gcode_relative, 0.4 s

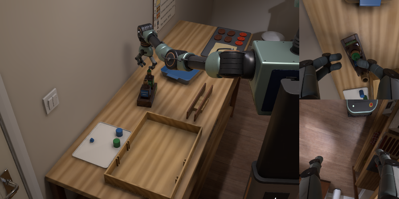R 535 -195 121, 0 0 -100, 0 100 0, 126, tips 0 -75 146, 12 74 147, -12 74 147. L 559 606 174, 0 -2 -100, -56 -83 2, 32, tips 0 26 129, 12 -24 131, -12 -24 131. Base. Camera -1041 497 1229, 78 4 -63, 6 -100 0

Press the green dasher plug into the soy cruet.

T2 G91 G1 X2.5 Y2.4 Z0.2 A0.0 B0.0 C0.0 S32.1
